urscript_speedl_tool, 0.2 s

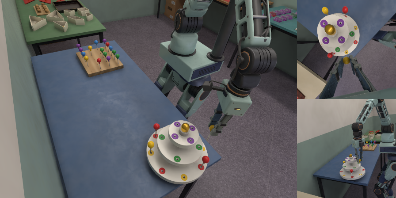R 272 509 390, -4 100 1, 4 -1 100, 24. Base. Camera 701, 5 70 71, 100 -7 0

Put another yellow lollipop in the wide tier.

speedl(in_tool([-0.007, 0.001, 0.136, 0.00, 0.05, 0.00]), a=5)
rq_move(216)
set_base([0.000, 0.000, 0.00])
